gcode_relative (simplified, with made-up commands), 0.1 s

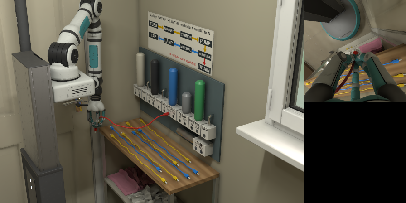R 280 187 926, -8 -6 -100, 99 12 -9, 3, tips 0 -8 145, 7 -1 143, 4 8 145, -6 11 146, -10 -7 146. Base. Camera -578 -1834 1956, 48 79 -38, 85 -52 -1

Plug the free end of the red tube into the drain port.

G91 G1 X1.8 Y-1.1 Z0.0 A-0.3 B-0.5 C-0.5 S19.6
